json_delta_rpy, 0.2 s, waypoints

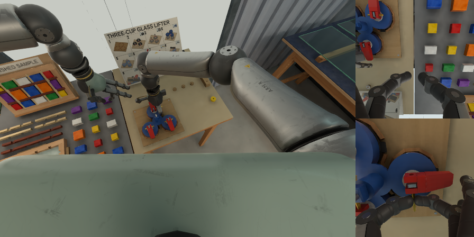R 498 109 54, 0 -1 -100, 92 39 0, 0, tips 0 -11 129, 23 82 144, 0 7 130, -23 84 143. L 446 312 222, 0 0 -100, -30 95 0, 10, tips 0 15 145, 23 -102 129, 0 -13 146, -23 -102 129. Base. Camera 117 3 720, 42 -1 -91, -1 -100 0

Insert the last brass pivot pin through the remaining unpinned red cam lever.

{"right": {"position": {"x": -0.8, "y": 1.4, "z": 0.1}, "thumb": {"thumb_x": 0.0, "thumb_y": 3.8, "thumb_z": -2.2}, "index": {"index_x": 0.0, "index_y": -0.4, "index_z": 0.2}, "middle": {"middle_x": 0.0, "middle_y": -5.4, "middle_z": -3.3}, "ring": {"ring_x": 0.0, "ring_y": 4.4, "ring_z": -2.8}}, "left": {"position": {"x": 0.1, "y": -0.2, "z": 0.0}, "rotation": {"roll": 0.1, "pitch": 0.0, "yaw": 0.0}, "thumb": {"thumb_x": 0.0, "thumb_y": 0.2, "thumb_z": -0.8}, "index": {"index_x": 0.0, "index_y": -0.6, "index_z": 0.2}, "middle": {"middle_x": 0.0, "middle_y": -0.1, "middle_z": 0.0}, "ring": {"ring_x": 0.0, "ring_y": -0.2, "ring_z": -0.2}}, "base": {"forward": -0.2, "left": 0.4, "turn_left": -0.1}}
